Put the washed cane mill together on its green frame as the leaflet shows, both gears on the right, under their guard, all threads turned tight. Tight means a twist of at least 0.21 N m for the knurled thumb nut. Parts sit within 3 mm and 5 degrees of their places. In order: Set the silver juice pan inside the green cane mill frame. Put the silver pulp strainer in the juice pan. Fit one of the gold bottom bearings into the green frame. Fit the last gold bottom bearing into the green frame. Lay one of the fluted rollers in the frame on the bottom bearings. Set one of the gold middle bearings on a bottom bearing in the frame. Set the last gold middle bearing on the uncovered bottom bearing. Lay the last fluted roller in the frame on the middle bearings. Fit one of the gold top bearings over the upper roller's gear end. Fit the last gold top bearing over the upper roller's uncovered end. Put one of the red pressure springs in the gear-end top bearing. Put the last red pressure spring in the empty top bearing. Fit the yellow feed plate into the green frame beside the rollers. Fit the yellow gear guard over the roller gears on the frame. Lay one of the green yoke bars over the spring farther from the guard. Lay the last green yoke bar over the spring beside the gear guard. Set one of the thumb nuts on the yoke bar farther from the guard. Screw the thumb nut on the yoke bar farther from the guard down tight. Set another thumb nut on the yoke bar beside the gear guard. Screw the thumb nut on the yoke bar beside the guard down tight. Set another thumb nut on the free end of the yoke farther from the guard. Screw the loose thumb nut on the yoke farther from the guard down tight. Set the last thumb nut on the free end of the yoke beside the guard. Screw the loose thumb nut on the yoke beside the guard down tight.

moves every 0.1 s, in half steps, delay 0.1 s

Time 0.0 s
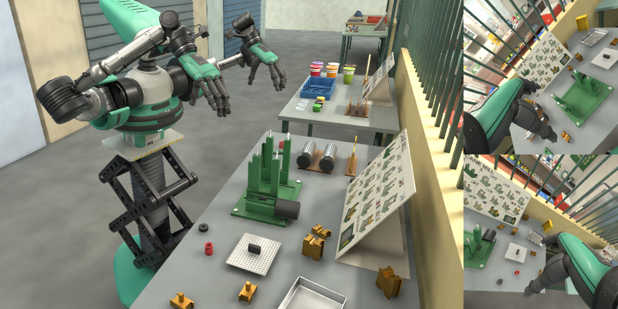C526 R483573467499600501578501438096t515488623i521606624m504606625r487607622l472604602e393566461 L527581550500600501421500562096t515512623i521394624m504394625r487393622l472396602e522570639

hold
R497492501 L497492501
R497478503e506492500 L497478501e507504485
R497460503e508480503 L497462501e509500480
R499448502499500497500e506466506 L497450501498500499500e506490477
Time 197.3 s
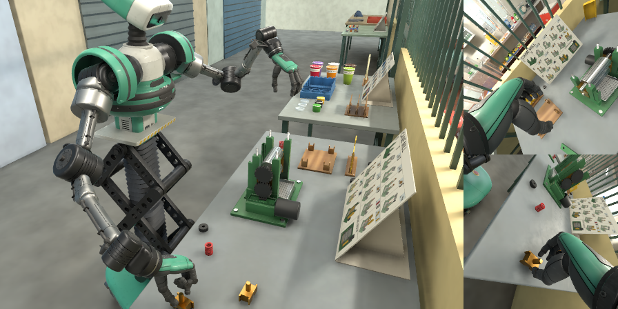C526 R467668398523596482559501581014t515526624i515567625m506544575r490540566l479539559e398608451 L548593574500600500425500566062t515492624i521415626m504414625r487414621l473412609e497601644

Ri500495500
Rt500504500i501495500
Rt500504500i500495500
Ri500495500
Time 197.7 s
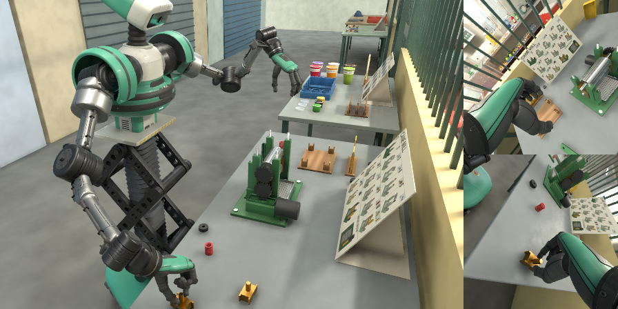C526 R467668398523596482559501581006t515531624i516560626m506544574r490540566l479539559e398608451 L548593574500600500425500566062t515492624i521415626m504414625r487414621l473412609e497601644

Rt500503500i500494500
Rt500504500i500500499
Rt500499500i500498499
Rt500505498i501492497m500500499l500500499
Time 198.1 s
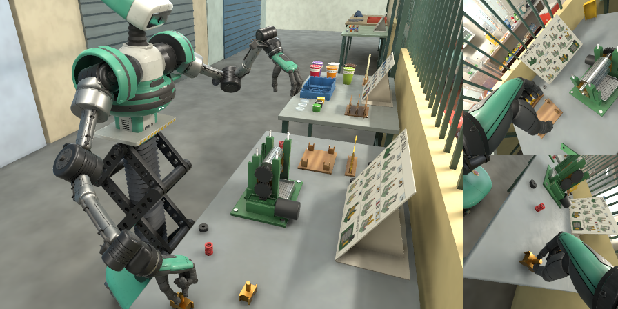C526 R467668398523596482559501581003t515533624i516559626m506544575r490540566l479539559e398608451 L548593574500600500425500566062t515492624i521415626m504414625r487414621l473412609e497601644

Rt501511497i502485496m500500497r500500497l501500497
Rt502515495i503483494
Rt502515495m500500497r500500497
Rt502516495m500500497r500500497l501500497
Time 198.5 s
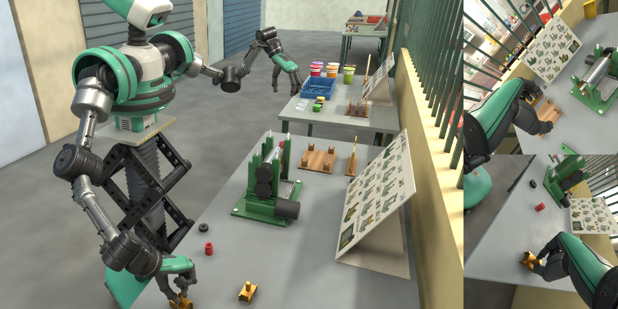C526 R467668398523596482559501581001t515533624i516556625m506544572r490540563l479539557e398608451 L548593574500600500425500566062t515492624i521415626m504414625r487414621l473412609e497601644

Rm500500497
Rm500500497r500500497
Rm500500497r500500497l500500498
R500496500
R501482503m500500497r500501498l500501498
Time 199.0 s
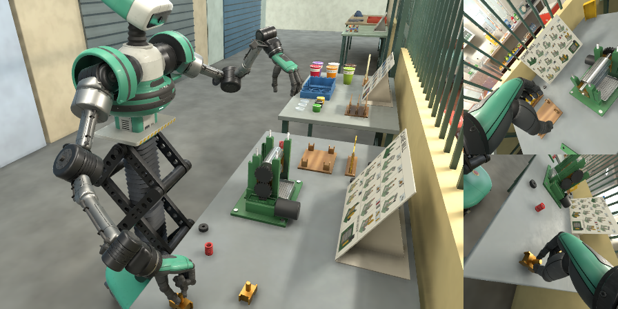C526 R467668398523596482559501581001t515533624i516556625m506544567r491540559l479539553e398608451 L548593574500600500425500566062t515492624i521415626m504414625r487414621l473412609e497601644

R504464508
R520452523501498498500m500500497r499501499l500501499
R536446544503496499500
R549444563503494497500m500501498r499501499l500501499
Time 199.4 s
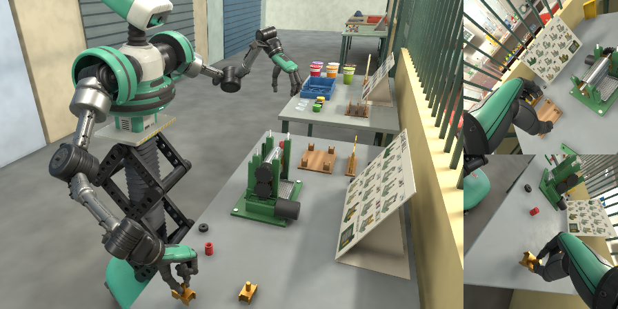C526 R470660402524596483558500581001t515534624i516556625m506544564r490541558l479540552e396608451 L548593574500600500425500566062t515492624i521415626m504414625r487414621l473412609e497601644

R554442571503494497500
R555444575505494497500
R554444577505494497500r500501499l500501500
R553446581505494497500
